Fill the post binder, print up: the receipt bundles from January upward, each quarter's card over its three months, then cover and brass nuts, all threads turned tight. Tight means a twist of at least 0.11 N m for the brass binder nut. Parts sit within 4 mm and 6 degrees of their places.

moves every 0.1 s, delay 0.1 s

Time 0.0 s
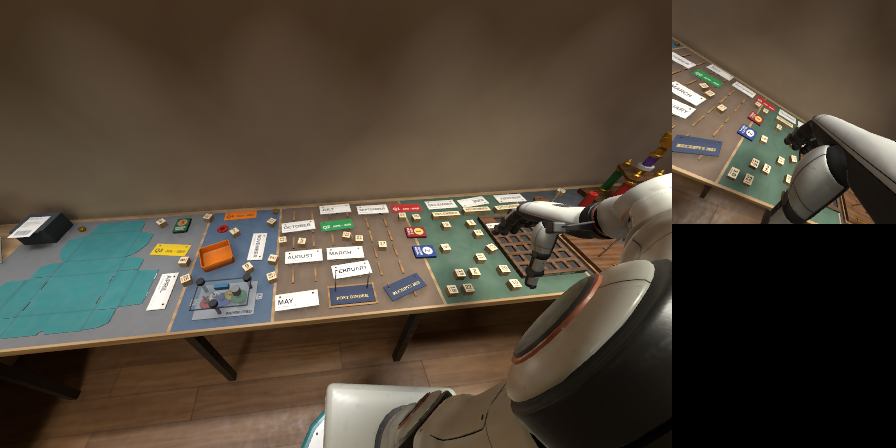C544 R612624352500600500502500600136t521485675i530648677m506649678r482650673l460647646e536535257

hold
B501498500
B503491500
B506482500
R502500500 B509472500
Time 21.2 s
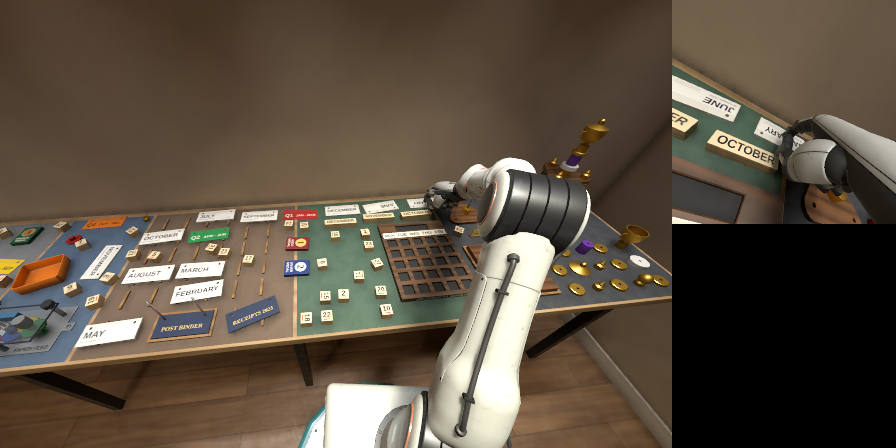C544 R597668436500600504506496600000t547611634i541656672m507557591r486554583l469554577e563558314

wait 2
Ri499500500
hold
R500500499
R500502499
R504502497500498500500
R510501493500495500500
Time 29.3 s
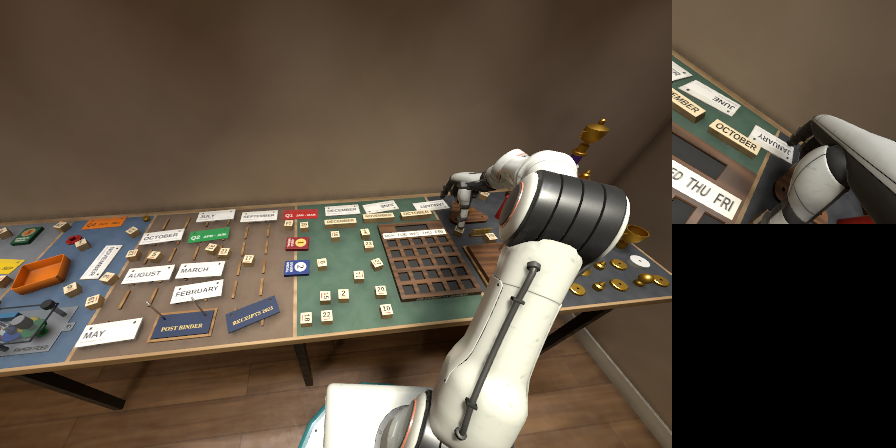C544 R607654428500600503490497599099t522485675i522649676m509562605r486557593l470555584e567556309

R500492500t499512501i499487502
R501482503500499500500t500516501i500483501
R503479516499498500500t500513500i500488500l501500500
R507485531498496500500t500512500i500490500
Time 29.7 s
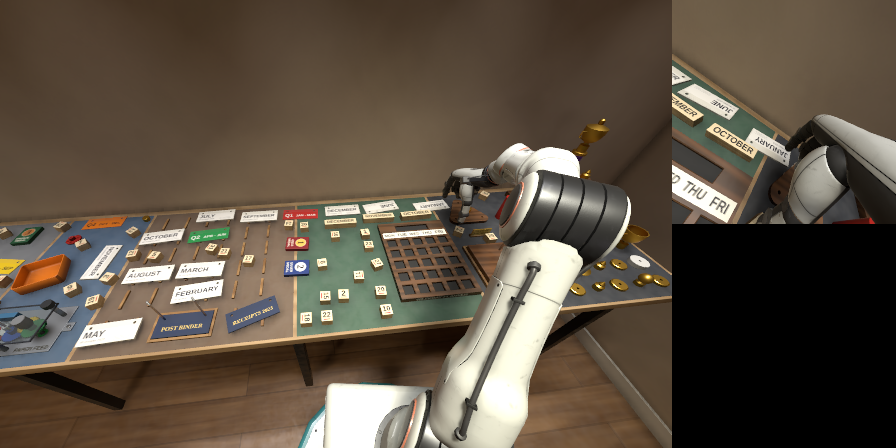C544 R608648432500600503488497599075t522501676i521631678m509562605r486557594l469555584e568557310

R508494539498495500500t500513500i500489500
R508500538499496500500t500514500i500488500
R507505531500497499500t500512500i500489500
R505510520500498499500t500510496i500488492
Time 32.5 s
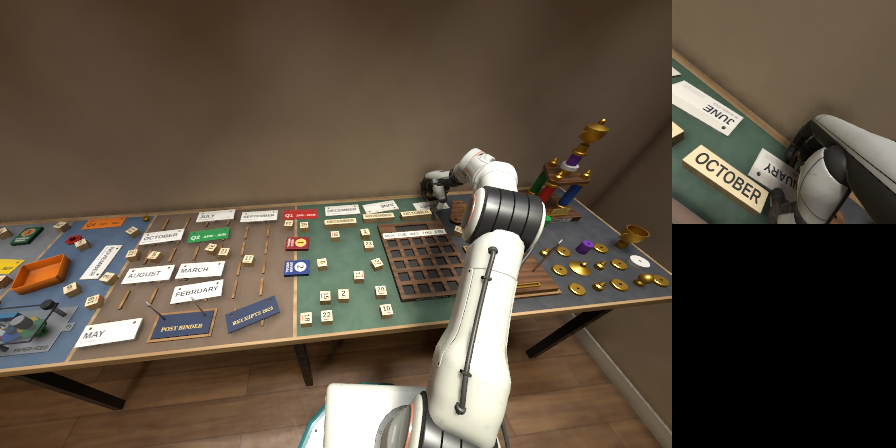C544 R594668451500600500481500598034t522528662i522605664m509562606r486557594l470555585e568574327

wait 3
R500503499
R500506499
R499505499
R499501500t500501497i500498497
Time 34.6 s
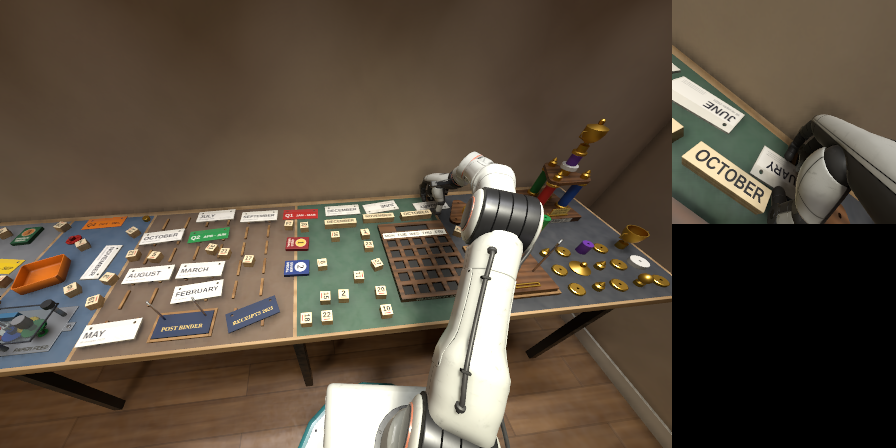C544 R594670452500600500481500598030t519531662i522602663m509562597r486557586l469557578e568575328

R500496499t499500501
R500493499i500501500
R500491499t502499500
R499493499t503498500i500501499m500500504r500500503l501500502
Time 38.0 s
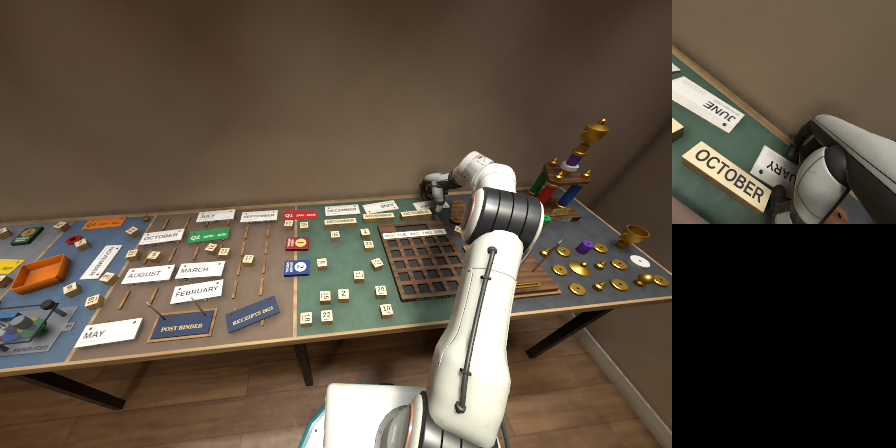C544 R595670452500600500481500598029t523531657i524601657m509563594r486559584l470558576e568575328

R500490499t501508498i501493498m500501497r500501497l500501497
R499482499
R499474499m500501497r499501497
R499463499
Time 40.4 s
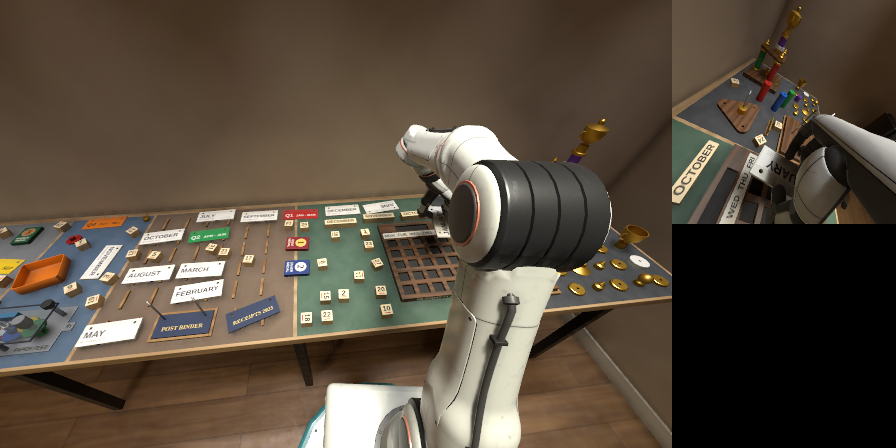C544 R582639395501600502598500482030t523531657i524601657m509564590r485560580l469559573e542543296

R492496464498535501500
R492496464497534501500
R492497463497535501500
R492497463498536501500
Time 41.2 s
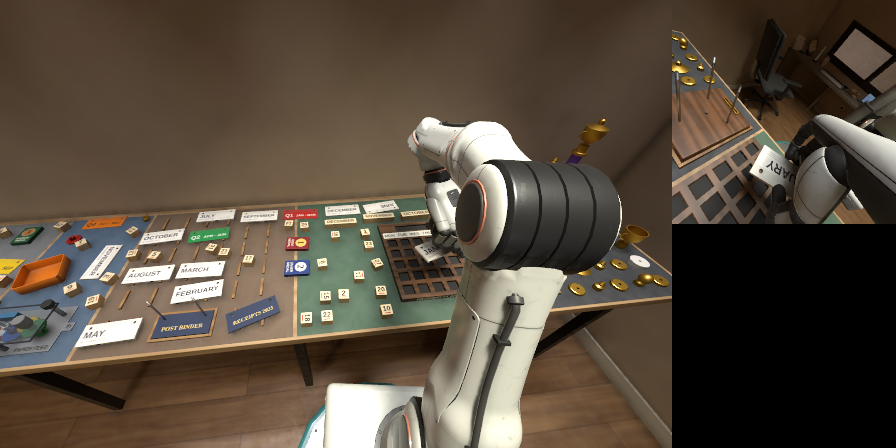C544 R575635365501600501533501406030t523531657i524601657m509564590r485560580l469559573e545543294

R495499477498522502500
R496499484499515502500
R498499492499507501500
hold
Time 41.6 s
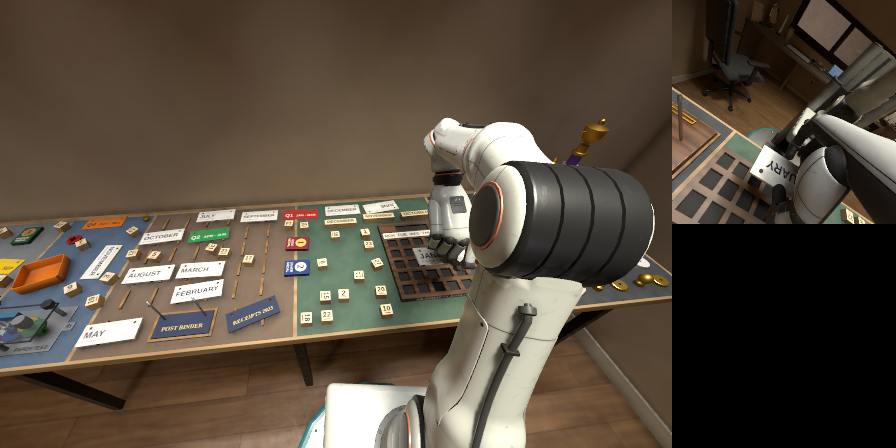C544 R573634358501600501510501400030t523532657i524601658m509564589r486561579l468559572e546542292

hold
hold
hold
hold
B500502500
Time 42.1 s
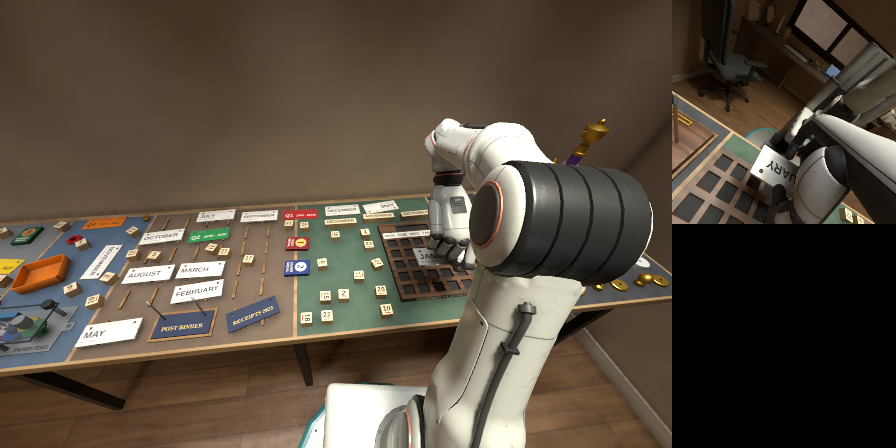C544 R573634358500600500509500400030t523532657i524601658m509564589r486561579l468559572e546542292

B498506500
B497512500
B495518500
B494523500
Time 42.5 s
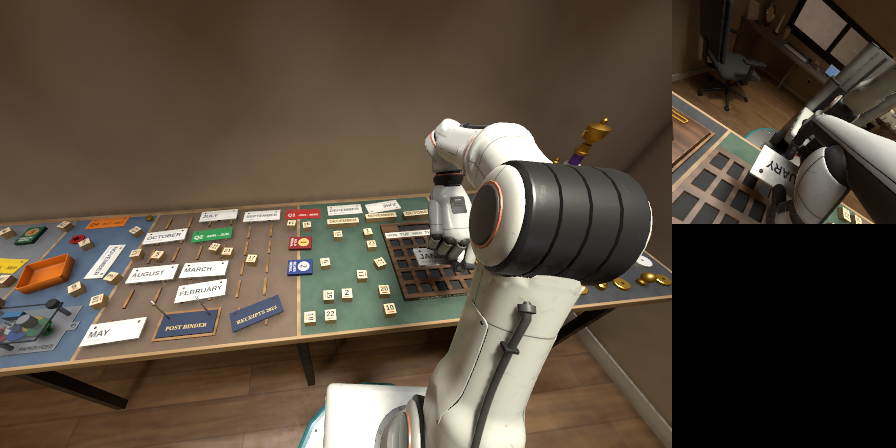C544 R573634358500600500510500400030t523532657i524601658m509564589r486561579l468559572e546542292

B493529500
B492534500
B491539500
B489542500
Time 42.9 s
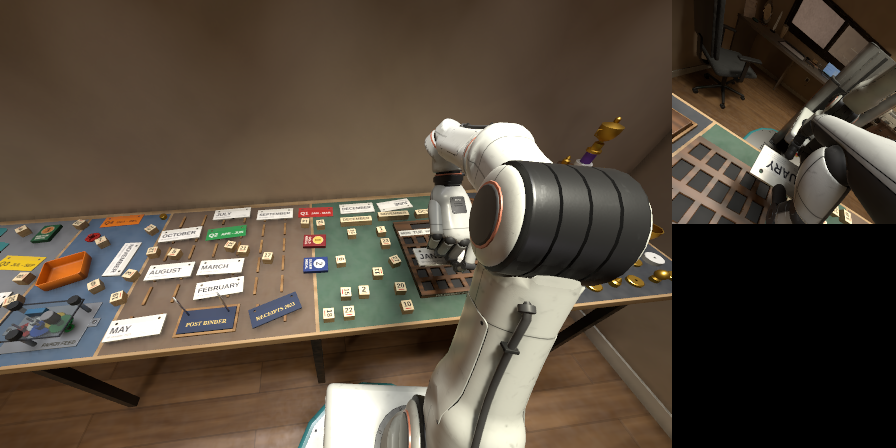C544 R573634358500600500509500400030t523532657i524601658m509564589r486561579l468559572e546542292

B488547499
B487551499
B486556500
B486559500
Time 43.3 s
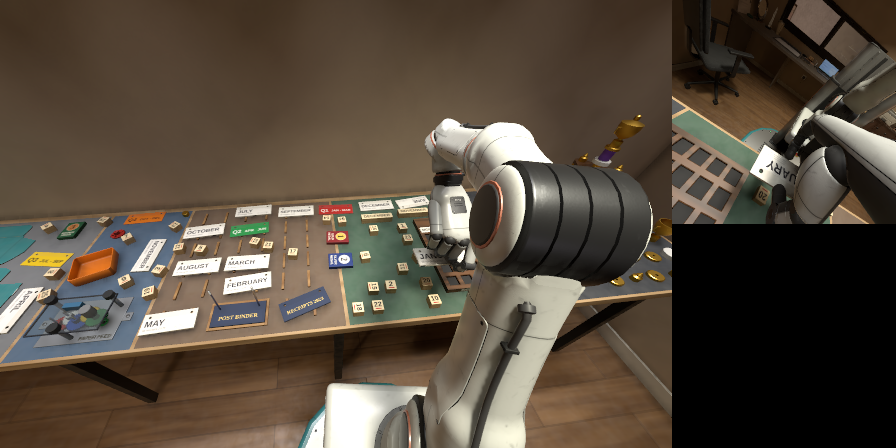C544 R573634358500600500510500400030t523532657i524601658m509564589r486561579l468559572e546542292

B485562500
B484563500
B483566499
B483568499
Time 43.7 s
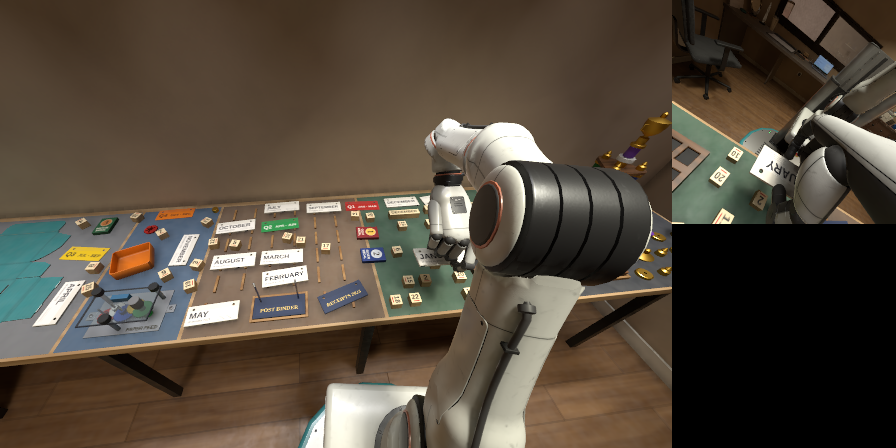C544 R573634358500600500510500400030t523532657i524601658m509564589r486561579l468559572e546542292

B483568500
B483569500
B483569499
B483570499
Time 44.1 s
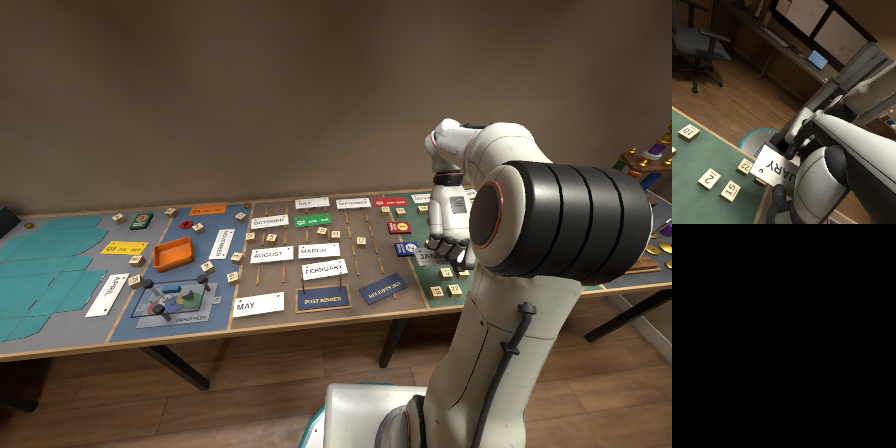C544 R573634358500600500510500400030t523532657i524601658m509564589r486561579l468559572e546542292

B483569500
B483568500
B483567500
B484566500
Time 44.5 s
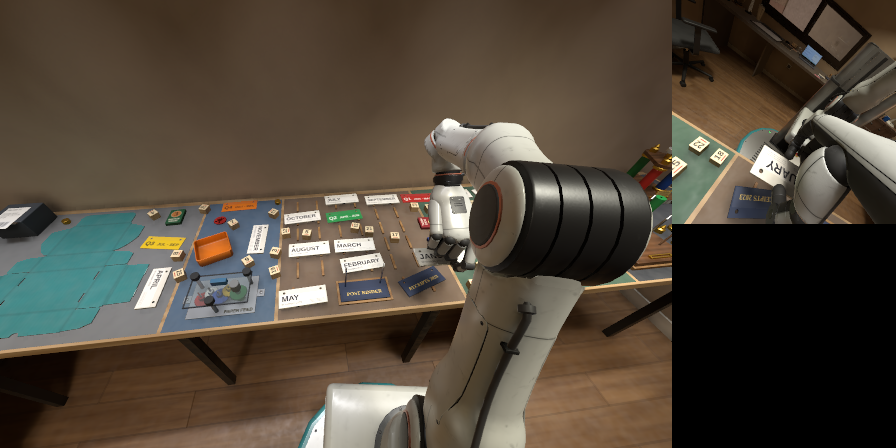C544 R573634358500600500510500400030t523532657i524601658m509564589r486561579l468559572e546542292

B485563500
B485561499
B486556499
B487553500
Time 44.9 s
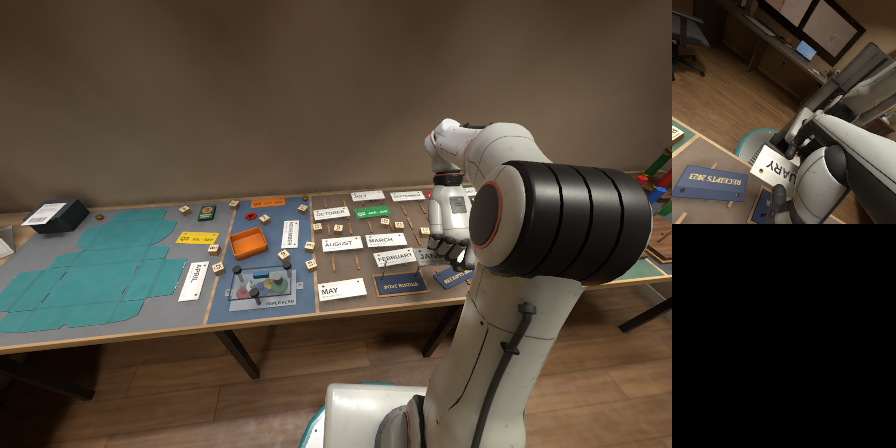C544 R574634358500600500510500400030t523532657i524601658m509564589r486561579l468559572e546542292

B488549500
B489545500
B490541500
B491536500
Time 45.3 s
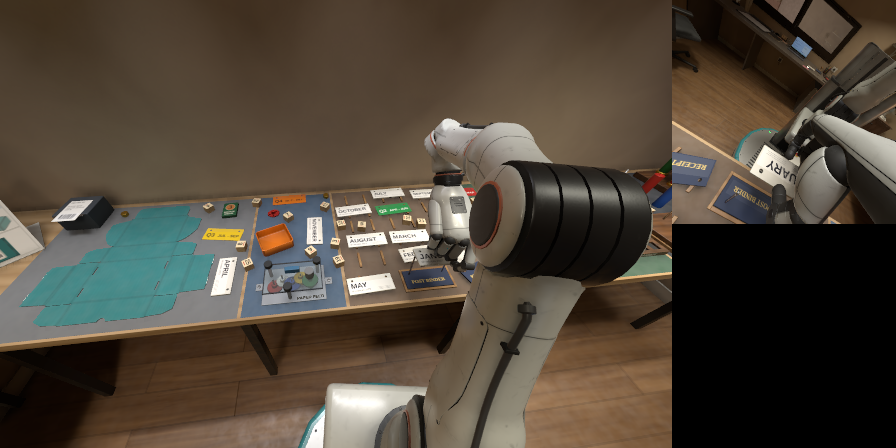C544 R574634358500600500510500400030t523532657i524601658m509564589r486561579l468559572e546542292

B492531499
B493526499
B495520500
B497514500
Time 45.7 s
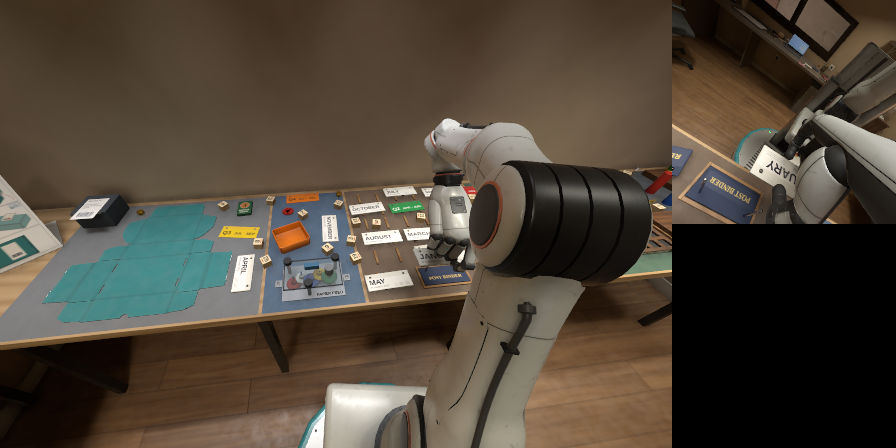C544 R574634358500600500510500400030t523532657i524601658m509564589r486561579l468559572e547542293

B498509500
hold
hold
hold
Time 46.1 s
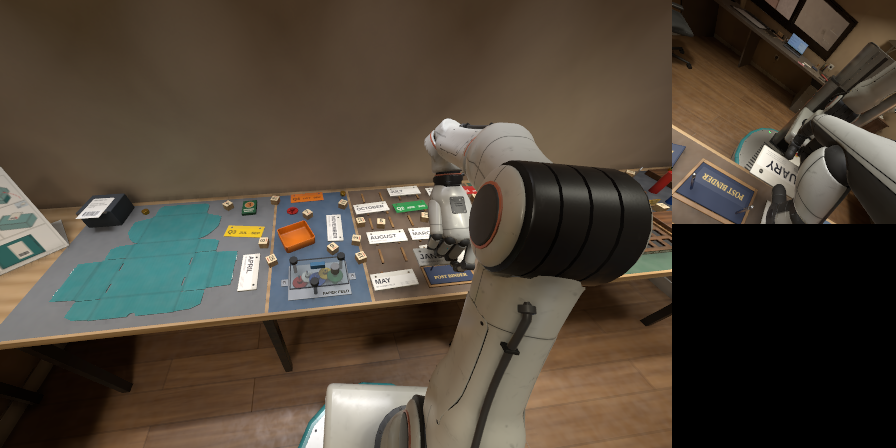C544 R573634358500600500510500400030t523532657i524601658m509564589r486561579l468559572e546542292

R506504503
R511509508500500499500
R517513512500499499500
R520515514501499498500
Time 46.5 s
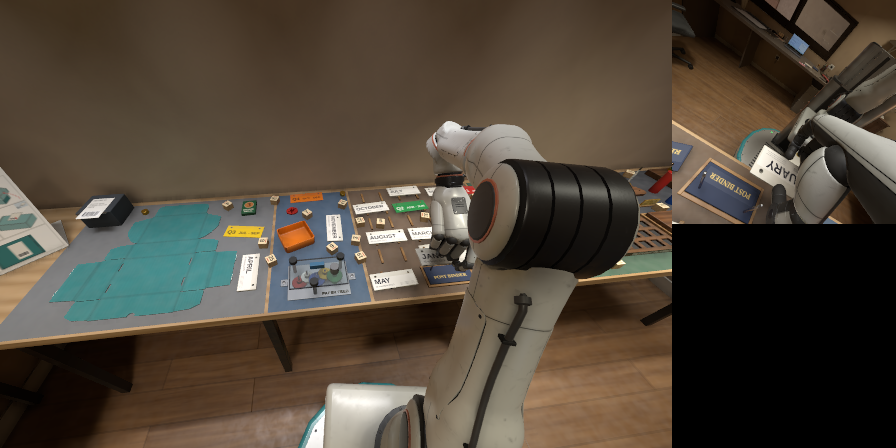C544 R578638361501600499510499401030t523532657i524601658m509564589r486561579l468559572e548544297

R520513513
R516508511
R514505510
R511503507
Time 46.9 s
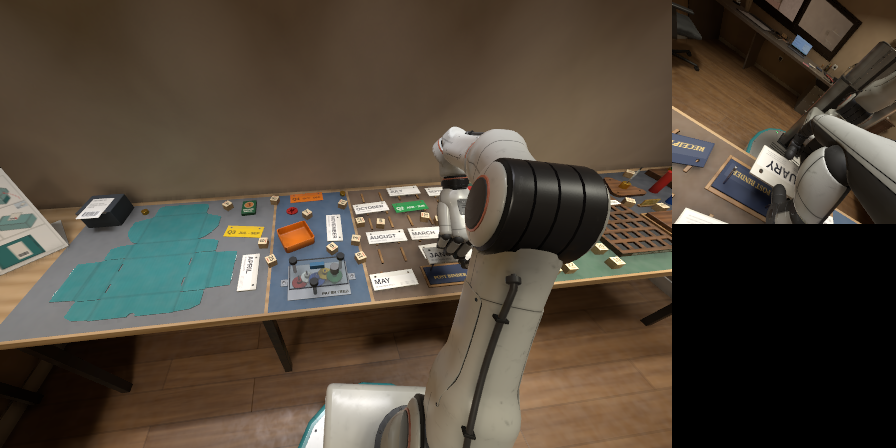C544 R585643367502600500510499401030t523532657i524601658m509564589r486561579l468559572e551548303

R506501504
hold
hold
R500498499500499499500
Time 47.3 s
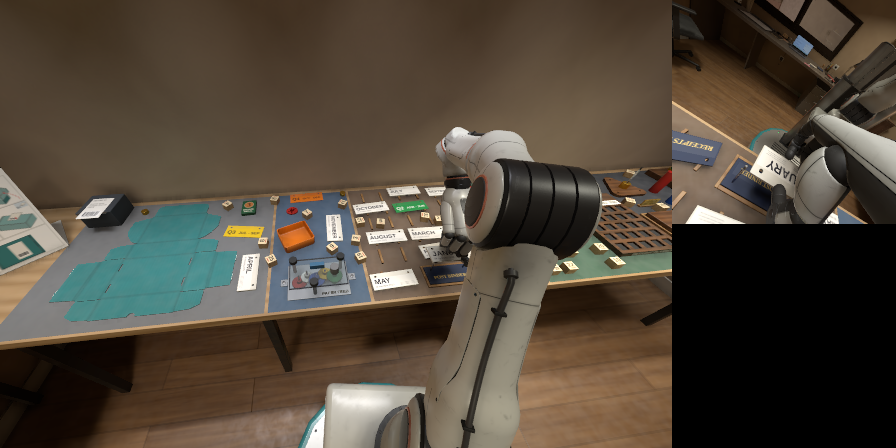C544 R587643368502600500510500401030t523532657i524601658m509564589r486561579l468559572e552548304

hold
hold
hold
R501500499
R503499499
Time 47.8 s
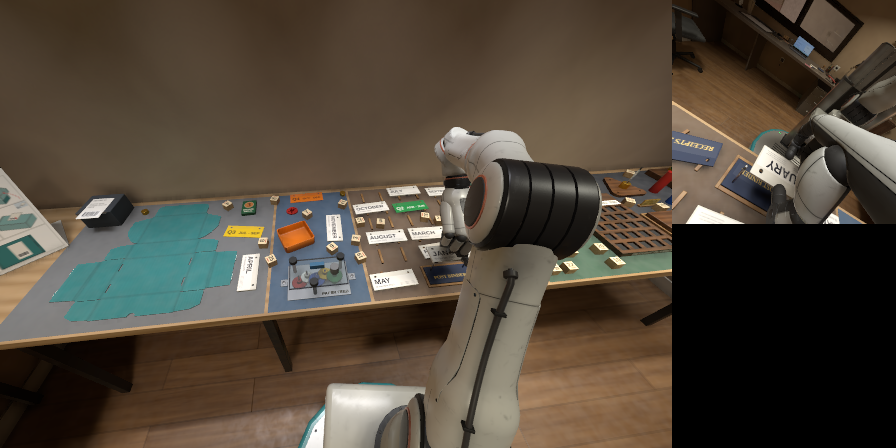C544 R587643368503600500511499401030t523532657i524601658m509564589r486561579l468559572e552548305

R505499500
R506499500
R506499500
R505499500
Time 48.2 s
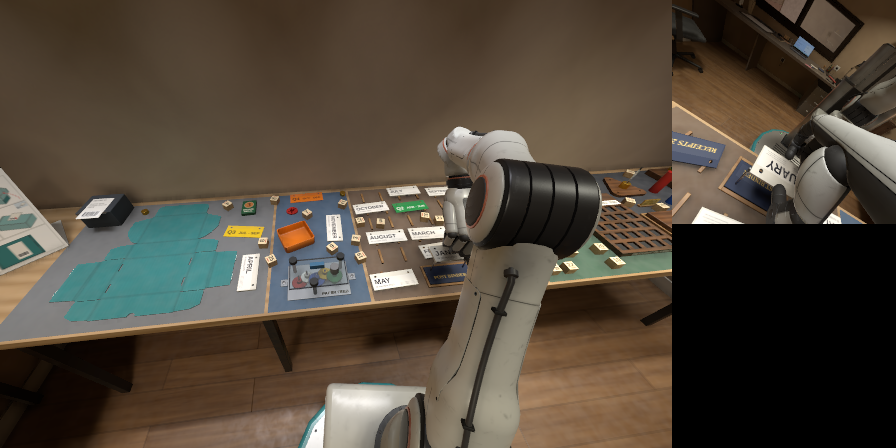C544 R590643368503600500511499401030t523532657i524601658m509564589r486561579l468559572e552549305

R505499500
R506500500
R506500501
R505499501501499499500
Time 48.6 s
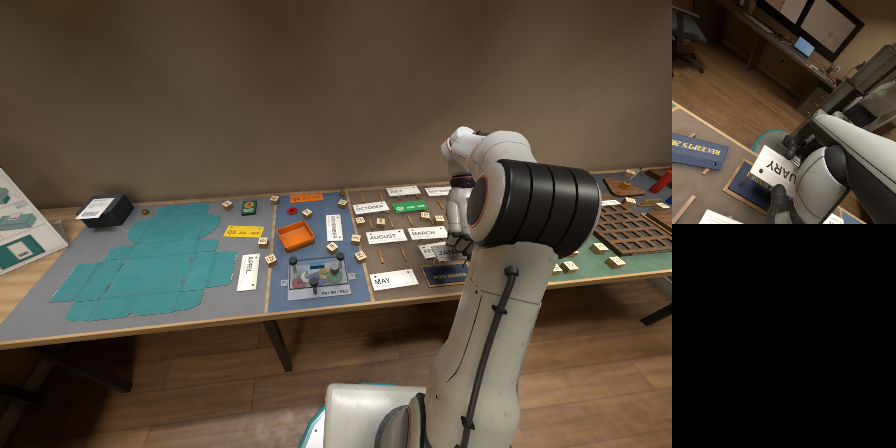C544 R592643369503600500511499401030t523532657i524601658m509564589r486561579l468559572e553550306

R505499500
R503500499
R502502498
R500503497
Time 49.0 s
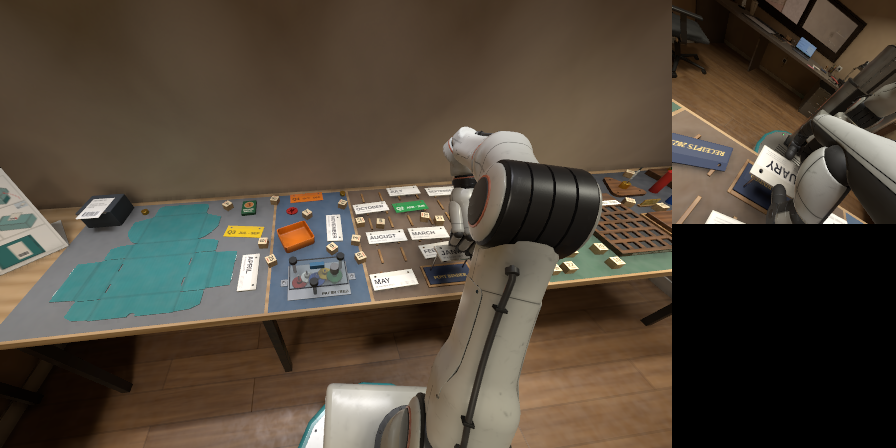C544 R594644369504600500512500401030t523532657i524601658m509564589r486561579l468559572e554550306

R499504497500500500500
R499504498
R500499499
hold
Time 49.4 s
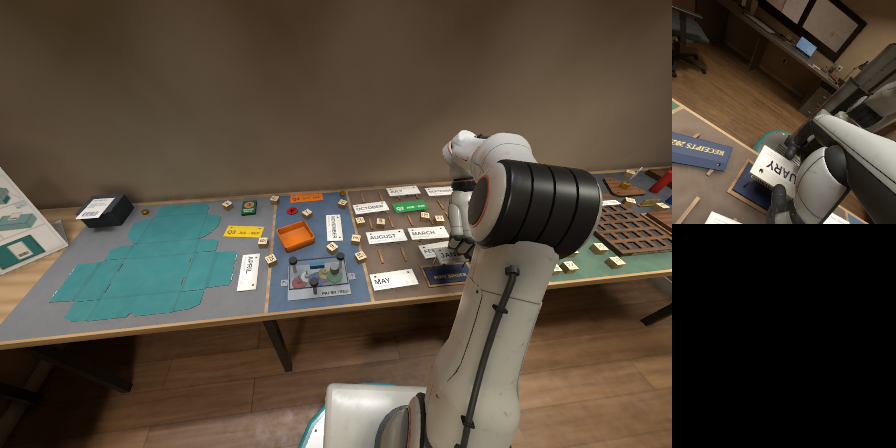C544 R594645369504600500512500401030t523532657i524602658m509564589r486561579l468559572e554550306

hold
hold
R499499499
hold
hold
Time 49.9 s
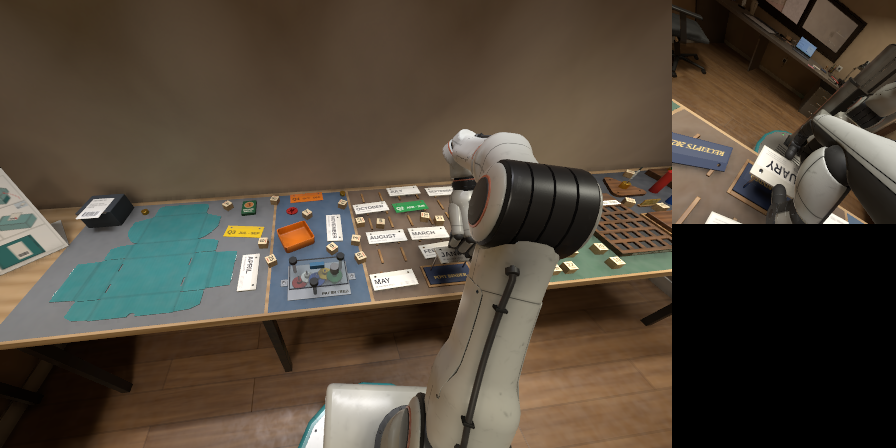C544 R594645369504600500512500401030t523532657i524602658m509564589r486561579l468559572e554550306

R500498499
R500496499
R500494499
R500494499
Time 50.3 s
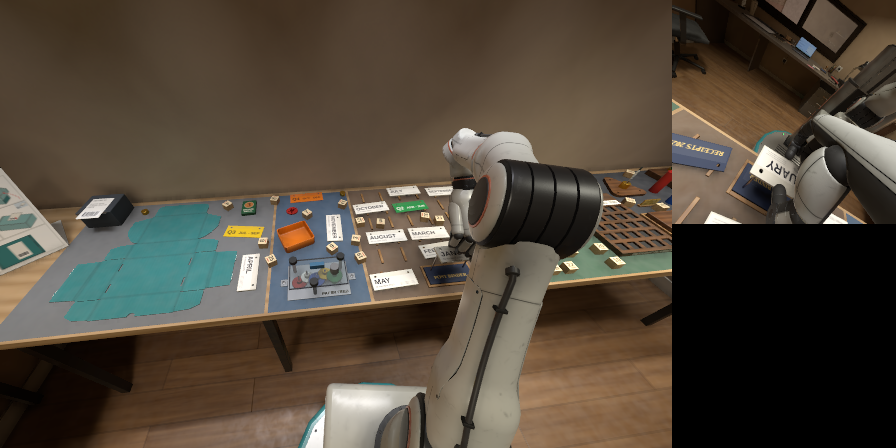C544 R593643369504600500512500401030t523532657i524602658m509564589r486561579l468559572e554549305

R500496499
hold
hold
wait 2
R494498498
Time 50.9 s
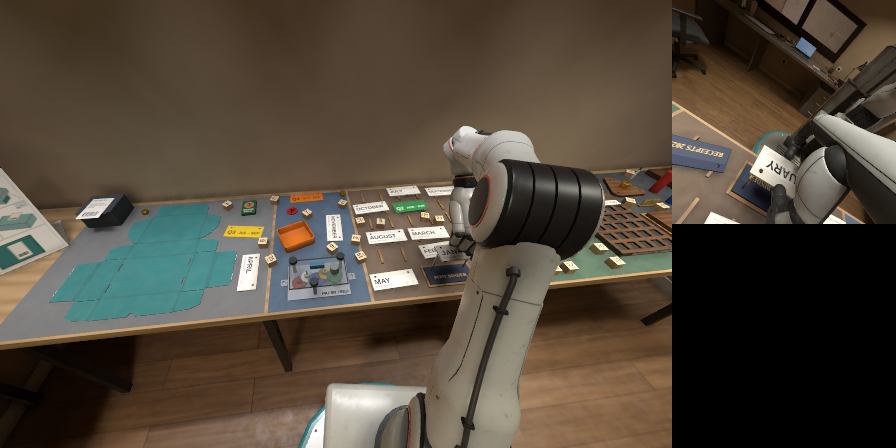C544 R594643369504600500512500401030t523532657i524602658m509564589r486561579l468559572e553549305

R489498498
R487499498
R488500497
R493500498
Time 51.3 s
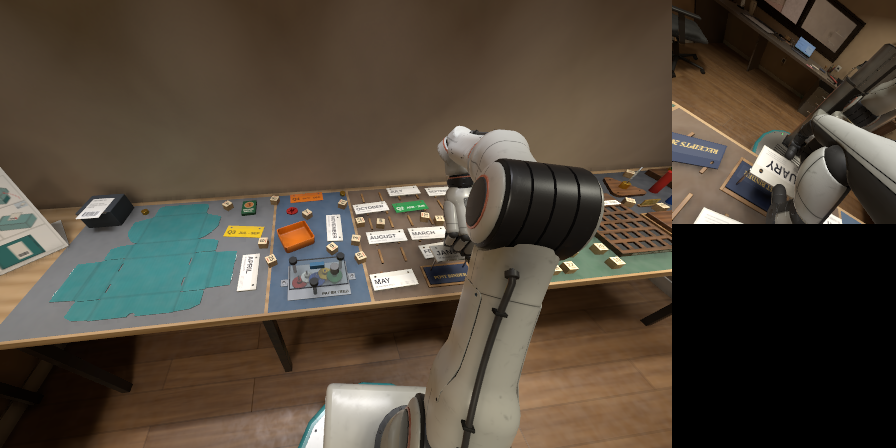C544 R588643368504600500512500401030t523532657i524602658m509564589r486561579l468559572e551548304

R498499499
hold
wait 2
R501500499
R504500500
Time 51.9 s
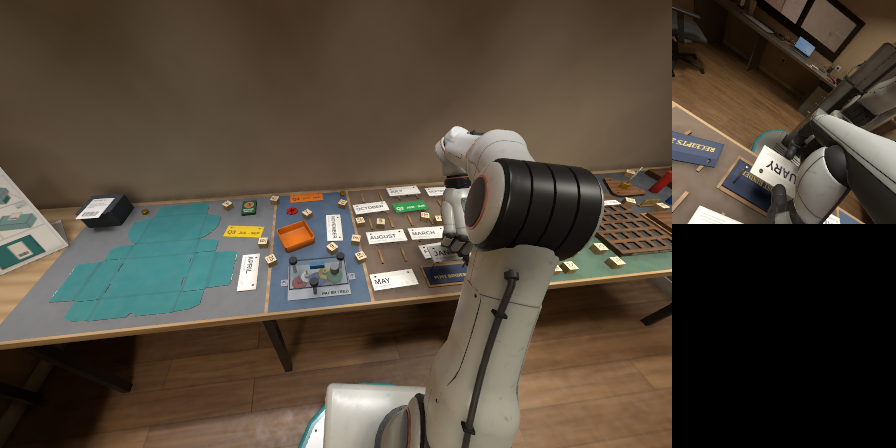C544 R588643368504600500512500401030t523532657i524602658m509564589r486561579l468559572e551548304

R505499501499500500500
R506499501
R506499500
R505500500
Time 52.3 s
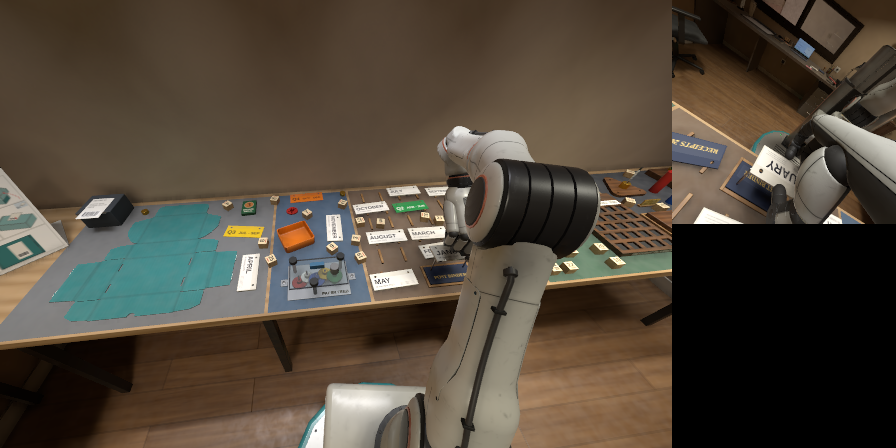C544 R590643369504600499512499401030t523532657i524602658m509564589r486561579l468559572e552549305

R505500500
R506500500
R506500500
R504501500
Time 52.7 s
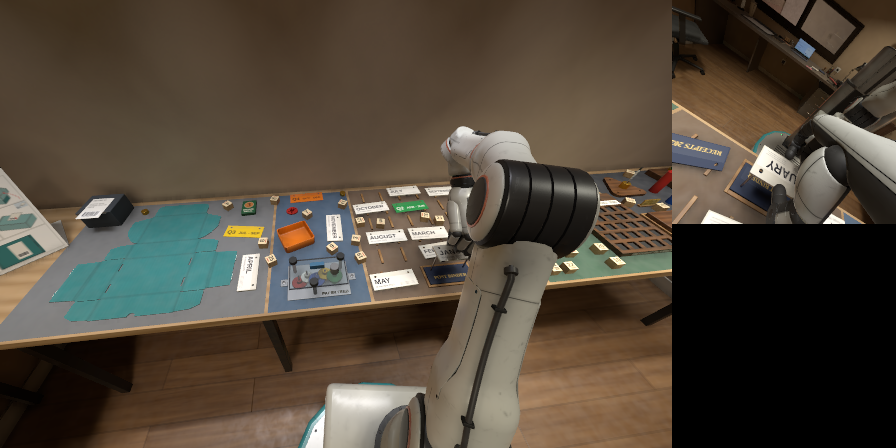C544 R593643369504600499512499401030t523532657i524602658m509564589r486561579l468559572e553550306

R502501499
R500502498
R499503497
R499503497
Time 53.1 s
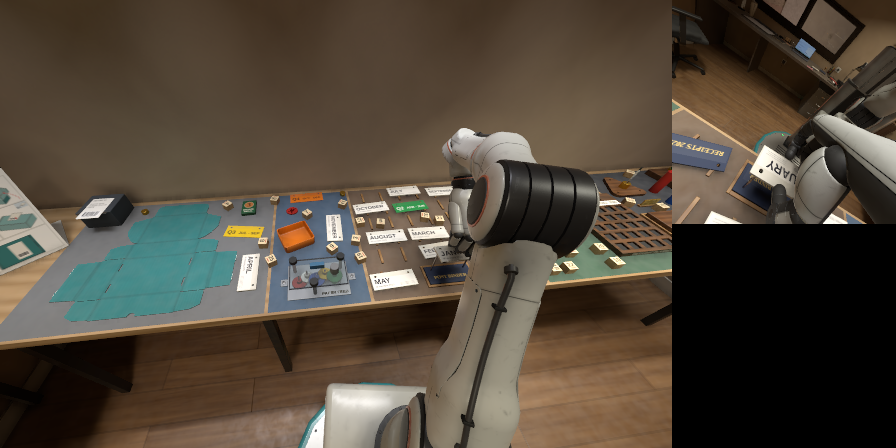C544 R593645369504600499512499401030t523532657i524602658m509564589r486561579l468559572e554550306

R500503498
R500504499
R500504499
R500502499
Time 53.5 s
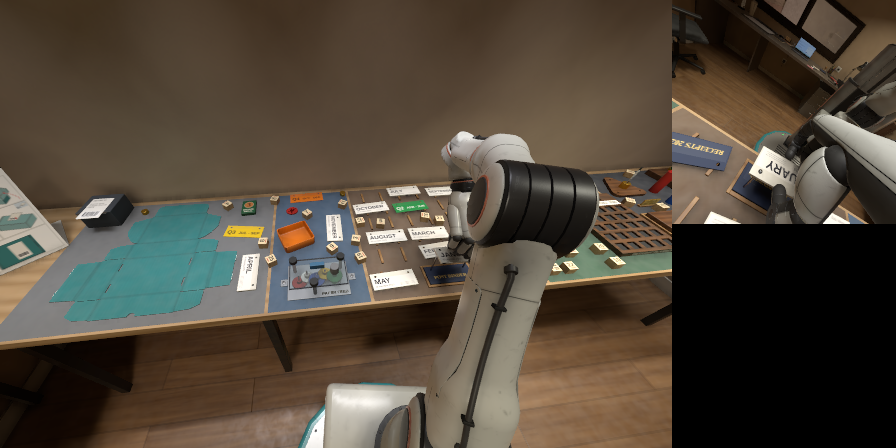C544 R593647368504600499512499401030t523532657i524602658m509564589r486561579l468559572e554550307

hold
hold
R500500499
R500502499
R500504499
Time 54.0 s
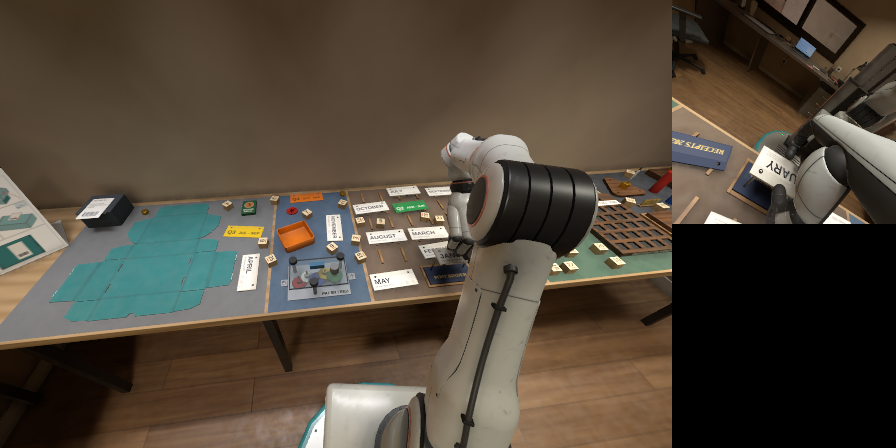C544 R593647369504600499512499401030t523532657i524602658m509564589r486561579l468559572e554550307

R499505499
R499505499
hold
R500500499501500500500
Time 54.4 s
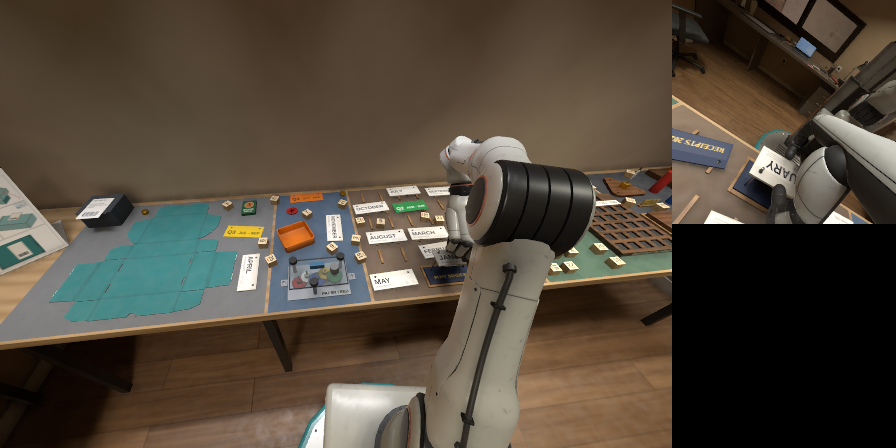C544 R593649368504600499512499401030t523532657i524602658m509564589r486561579l468559572e554551308

hold
hold
R500503499
R501507499
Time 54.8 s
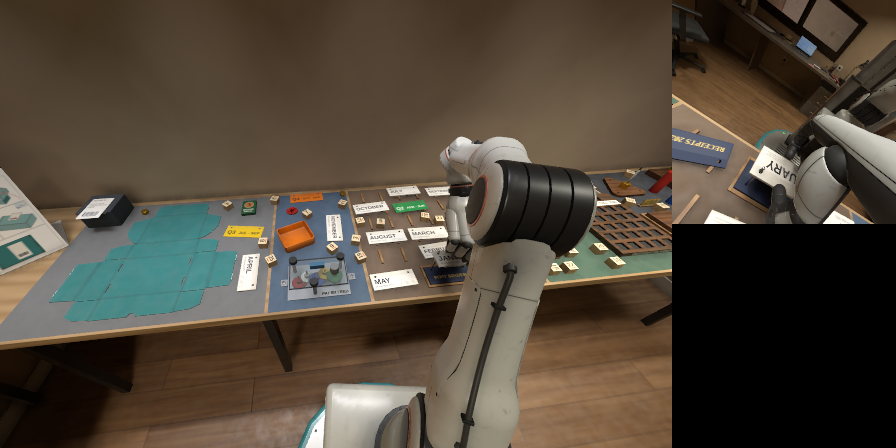C544 R593650369504600500512500401030t523532657i524602658m509564589r486561579l468559572e554551307

R500512499
R500516499
R500519499
R500520499500500500500
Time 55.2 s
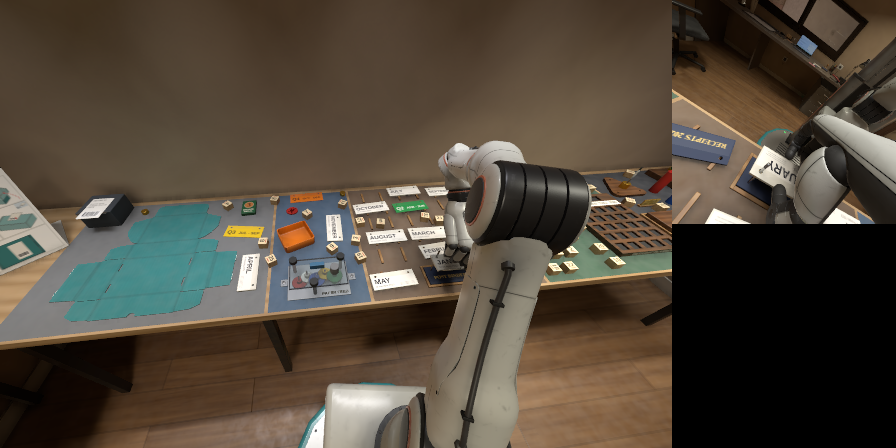C544 R593656369504600500512499401030t523532657i524602658m509564589r486561579l468559572e555552310

R500520499
R500519499
R500515499
R500510499
